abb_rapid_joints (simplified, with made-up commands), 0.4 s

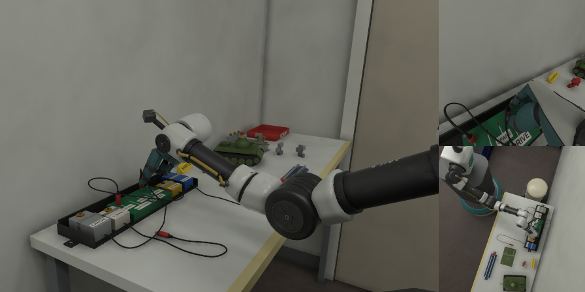R joints 60 10 57 -1 -61 56, 771 -338 64, 42 35 -84, 64 -77 0, 1, tips 15 34 124, 16 56 126, 7 45 64, -10 43 57, -22 41 52. Torso joints 220. Base. Camera 190 318 406, 46 -85 -27, -88 -48 3
MoveAbsJ [60.4,9.9,56.9,-0.7,-61.3,56.5], v10, fine, tool0;
g_MoveTo 1.2;
Set_thumb [14.7,34.3,124.2];
Set_index [15.9,56.5,126.2];
Set_middle [6.5,44.5,63.9];
Set_ring [-9.7,42.8,56.7];
Set_little [-21.6,41.4,51.6];
Set_torso [220.3];
Set_base [0.0,0.0,0.0];

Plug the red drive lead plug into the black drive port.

MoveAbsJ [60.7,10.0,56.2,-0.7,-60.8,56.4], v10, fine, tool0;
g_MoveTo 0.0;
Set_thumb [15.1,41.4,122.1];
Set_index [17.0,49.2,124.0];
Set_middle [6.5,44.1,64.9];
Set_ring [-9.8,41.9,58.1];
Set_little [-21.4,40.9,52.7];
